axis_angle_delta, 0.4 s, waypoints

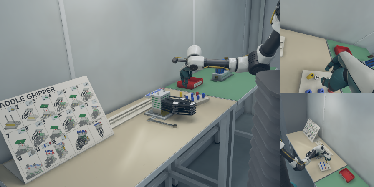R 416 -559 950, 0 0 -100, 38 -93 0, 11, tips 15 29 125, 15 65 125, 7 44 74, -10 40 66, -21 39 59. Base. Camera 383 853 1394, 20 -92 -33, -98 -19 -7

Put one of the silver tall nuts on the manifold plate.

position: 0.0 0.2 -6.7; rotation: 0.25 0.62 0.74 0.6; gripper: 1.1; thumb: 0.0 0.0 0.0; index: 0.0 0.1 0.0; middle: -0.1 0.0 0.0; ring: 0.0 0.0 -0.1; little: 0.0 0.0 0.0
base: 0.0 0.0 0.0
